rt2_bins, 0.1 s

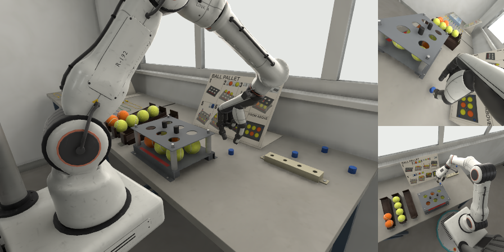R 593 -45 74, -2 1 -100, 11 99 0, 17, tips 22 39 176, 22 94 178, 9 62 104, -14 57 93, -30 55 84. Base. Camera -85 -450 436, 69 63 -37, 66 -75 -4

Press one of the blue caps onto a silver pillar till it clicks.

0 129 127 123 128 127 128 214 128 128 128 128 128 128 128 128 128 128 128 128 128 128 128 128 128 128
